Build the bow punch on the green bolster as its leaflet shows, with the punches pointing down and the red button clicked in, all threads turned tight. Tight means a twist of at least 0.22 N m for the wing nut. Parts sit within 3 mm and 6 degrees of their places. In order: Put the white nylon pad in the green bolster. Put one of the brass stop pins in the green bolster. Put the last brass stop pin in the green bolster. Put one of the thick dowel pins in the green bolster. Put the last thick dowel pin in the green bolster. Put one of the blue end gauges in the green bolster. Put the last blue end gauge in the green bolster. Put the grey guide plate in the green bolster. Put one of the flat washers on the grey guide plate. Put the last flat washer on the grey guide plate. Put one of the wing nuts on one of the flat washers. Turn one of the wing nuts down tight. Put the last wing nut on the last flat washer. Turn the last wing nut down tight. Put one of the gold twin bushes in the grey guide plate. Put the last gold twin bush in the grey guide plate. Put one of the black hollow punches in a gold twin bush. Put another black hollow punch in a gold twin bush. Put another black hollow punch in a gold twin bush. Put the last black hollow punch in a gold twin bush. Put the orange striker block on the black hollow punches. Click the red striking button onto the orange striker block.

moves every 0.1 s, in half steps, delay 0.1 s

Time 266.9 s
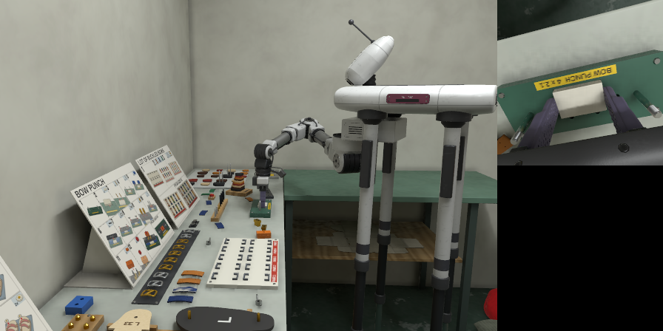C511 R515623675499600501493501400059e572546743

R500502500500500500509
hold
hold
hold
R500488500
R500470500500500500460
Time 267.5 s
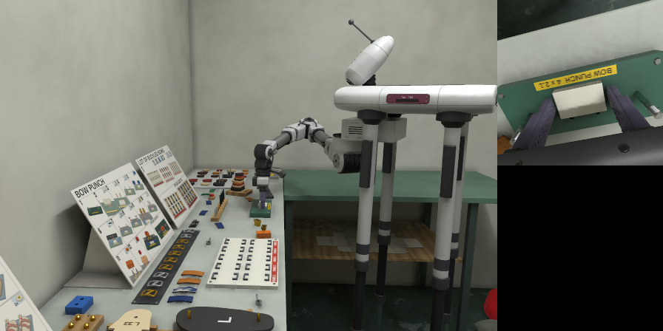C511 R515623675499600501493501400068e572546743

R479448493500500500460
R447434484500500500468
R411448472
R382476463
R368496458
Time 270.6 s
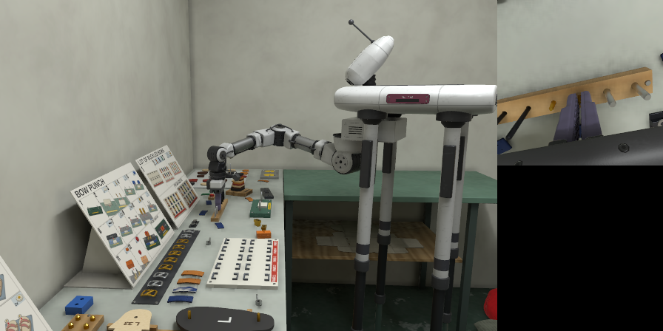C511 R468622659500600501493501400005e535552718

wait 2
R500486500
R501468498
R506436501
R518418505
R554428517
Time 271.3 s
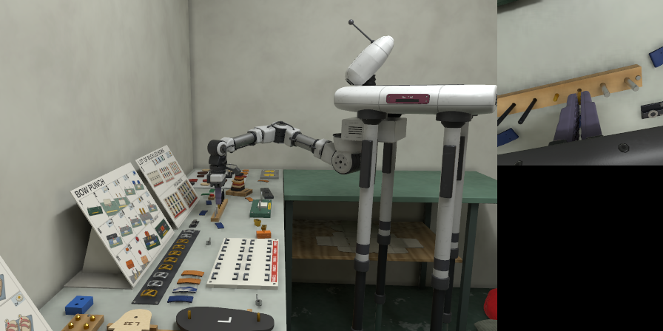C511 R469613659499600501493501400005e536549718

R594456527e567470553
R618482534
R624496535e586504569
R622508534e582528568
R610518530e578530559
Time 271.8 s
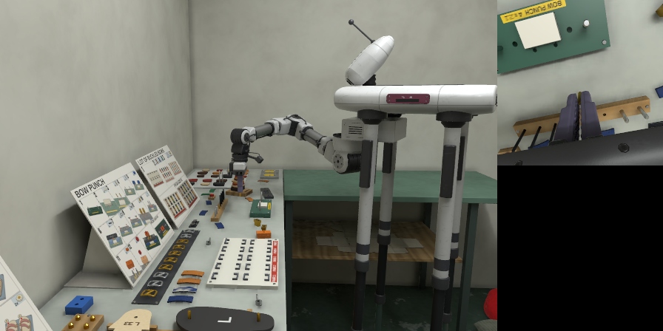C511 R495605667499600501493501400005e554542731

R579538521
R545554512
R518552505
R505536503
R500516500
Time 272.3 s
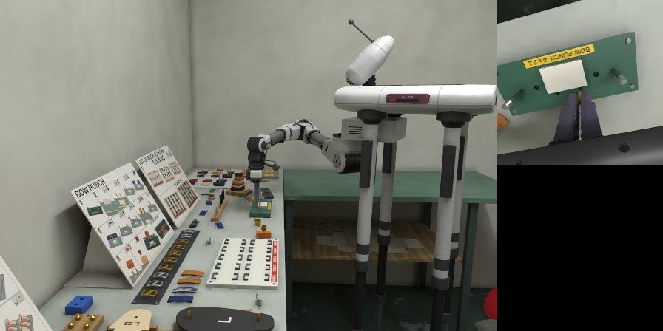C511 R509616671500600501493501400005e565549740

hold
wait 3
R500502500
R500506500
R500508500
R500510500
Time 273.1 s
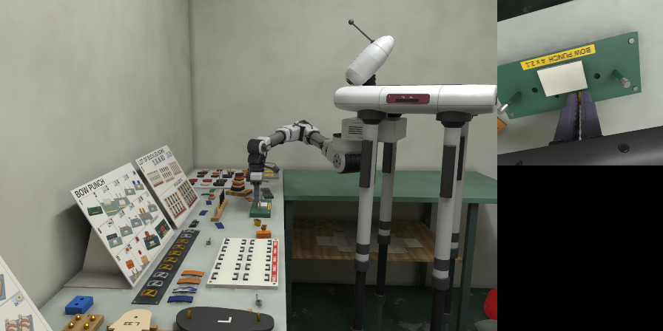C511 R509617671500600501493501400005e565550741

R500510500
R500510500
R500510500
R500510500
R500510500
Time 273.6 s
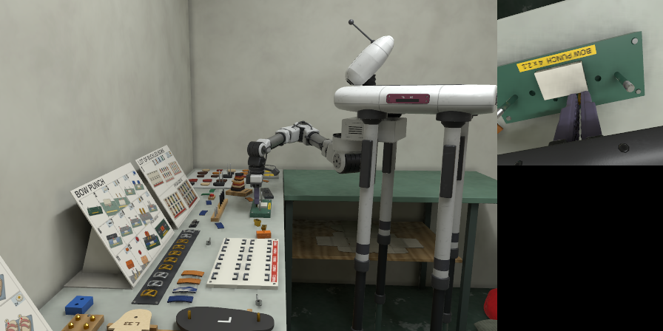C511 R509620671500600501493501400005e564551741

hold
R500504500
hold
hold
R500502500500500500510
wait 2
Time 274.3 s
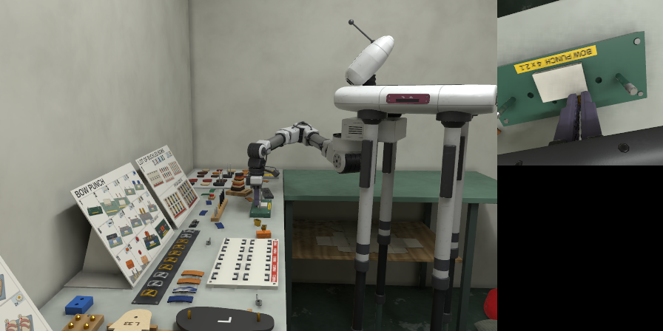C511 R509621671500600501493501400005e564551741

hold
hold
hold
R500490500
R500474500
R482458500500500500507
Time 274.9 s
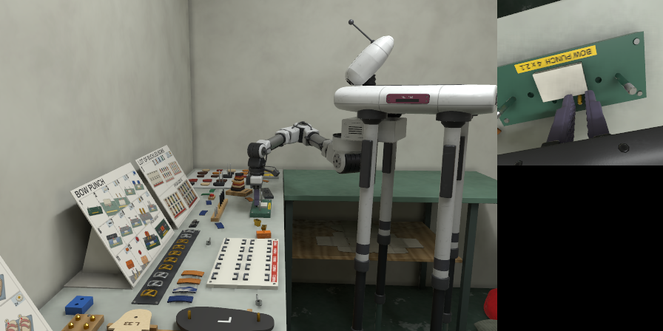C511 R509619671500600501493501400015e565550741

R450446497
R413454493
R383474491
R369496492
R364508492
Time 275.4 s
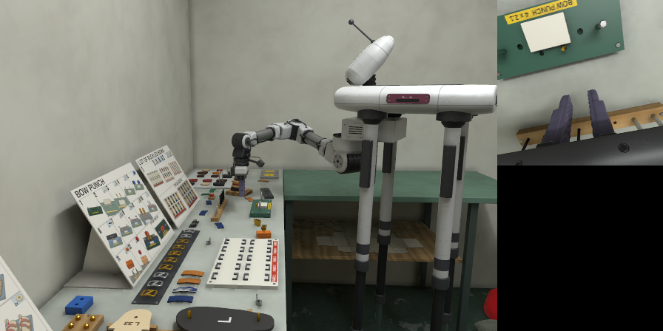C511 R486610669500600501493501400022e551548731

R388528494
R428552496
R464560499
R487548500
R496528500499498502478
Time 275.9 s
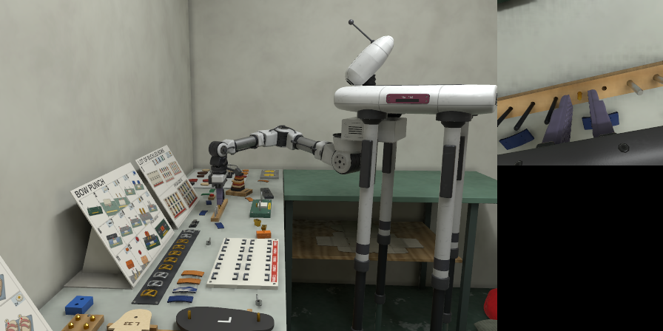C511 R469620668501600501493501400022e540554724

R500512500
hold
hold
hold
hold
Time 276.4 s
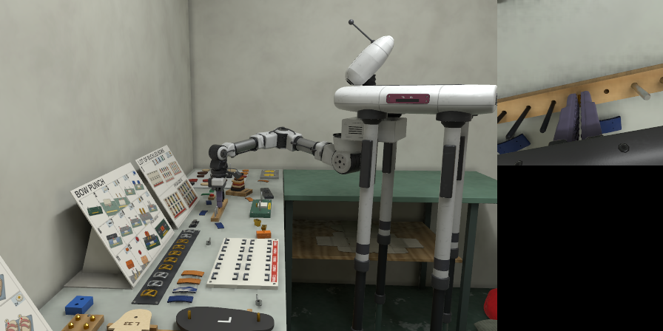C511 R469622668500600500494500400005e540556724

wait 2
R501486498
R501468498
R504438500
R518418505
R555428515
R594456527e571472550
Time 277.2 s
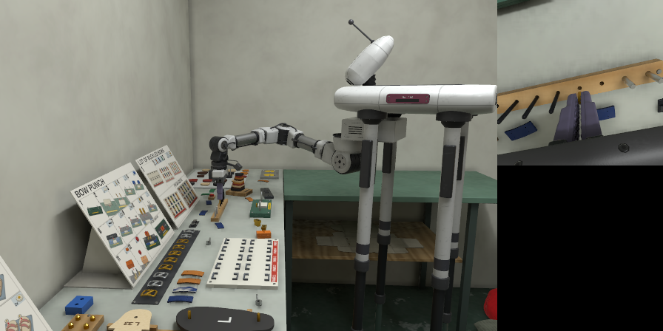C511 R472609669499600500494500400005e544548726

R618482534e589486562
R623496537e597494562
R622506534
R610516530
R578538523
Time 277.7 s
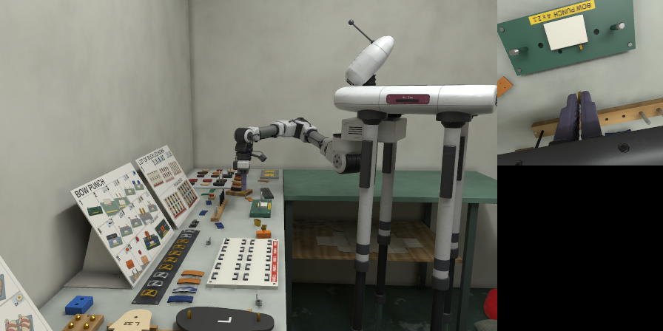C511 R498606676499600501494500400005e564546739

R545554512
R518550505
R506534501
R502516501
R500506500
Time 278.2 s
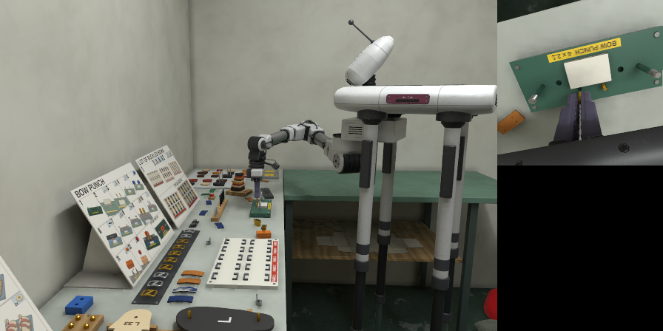C511 R510616680500600500494500400005e572550744

hold
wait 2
R499502502
R497506501
R498508499
R500510500
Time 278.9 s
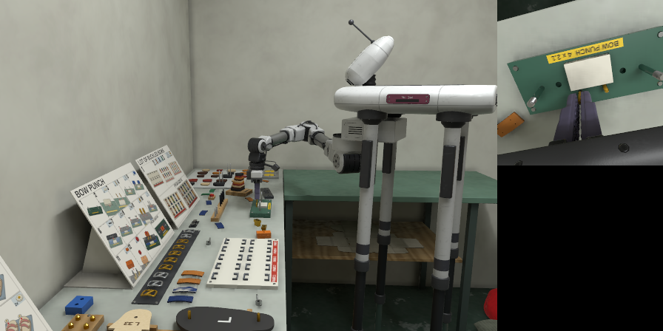C511 R509617680500600500494500400005e572550744

R502510501
R500510500
R500510500
R500510500
R500510500
